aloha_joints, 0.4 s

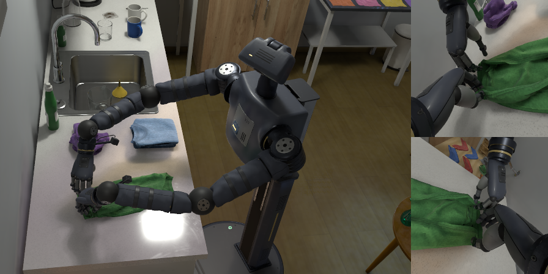R joints 69 22 -64 55 87 -63 -41, 678 -98 50, 0 0 -100, 44 90 0, 37, tips 15 21 124, 21 73 125, 4 73 125, -13 74 122, -28 75 110. L joints 62 0 -37 42 58 -70 -45, 686 -2 34, 0 0 -100, -41 91 0, 0, tips 17 -45 121, 21 -59 125, 4 -57 124, -12 -54 122, -27 -56 109. Torso joints 755. Base. Camera 917 1126 1434, -37 -65 -66, -91 41 11
[1.084, 0.005, -0.638, 0.741, 1.009, -1.229, -0.786, 0.00, 0.017, -0.045, 0.121, 0.021, -0.059, 0.125, 0.004, -0.057, 0.124, -0.012, -0.054, 0.122, -0.027, -0.056, 0.109, 1.198, 0.379, -1.113, 0.967, 1.516, -1.106, -0.710, 0.38, 0.015, 0.021, 0.124, 0.021, 0.073, 0.125, 0.004, 0.073, 0.125, -0.013, 0.074, 0.122, -0.028, 0.075, 0.110, 0.755, 0.000, 0.000, 0.000]

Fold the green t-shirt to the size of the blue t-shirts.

[1.084, 0.005, -0.638, 0.741, 1.009, -1.229, -0.785, 0.00, 0.018, -0.058, 0.115, 0.020, -0.047, 0.121, 0.004, -0.053, 0.123, -0.012, -0.054, 0.122, -0.027, -0.056, 0.109, 1.201, 0.380, -1.112, 0.969, 1.517, -1.110, -0.707, 0.39, 0.015, 0.021, 0.124, 0.021, 0.073, 0.125, 0.004, 0.072, 0.125, -0.013, 0.074, 0.122, -0.028, 0.076, 0.110, 0.755, 0.000, 0.000, 0.000]
